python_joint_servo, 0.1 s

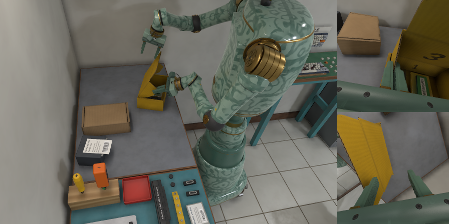R joints 51 25 -47 105 93 -136 13, 489 -145 273, 27 0 -96, 96 0 27, 63. L joints 20 6 -71 91 -17 -90 108, 432 -16 134, 89 3 -45, 5 -100 2, 3. Torso joints 460. Base. Camera 288 948 990, 5 -69 -72, -99 -13 6
right.servo_j([0.885, 0.440, -0.826, 1.830, 1.616, -2.370, 0.221])
right.gripper.move(0.063)
left.servo_j([0.357, 0.102, -1.241, 1.596, -0.290, -1.571, 1.887])
left.gripper.move(0.003)
torso.move(0.460)
base.move(0.000, 0.000, 0.000)

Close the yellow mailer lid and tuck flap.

right.servo_j([0.841, 0.473, -0.845, 1.905, 1.607, -2.362, 0.255])
left.servo_j([0.359, 0.100, -1.239, 1.589, -0.280, -1.572, 1.880])
left.gripper.move(0.004)
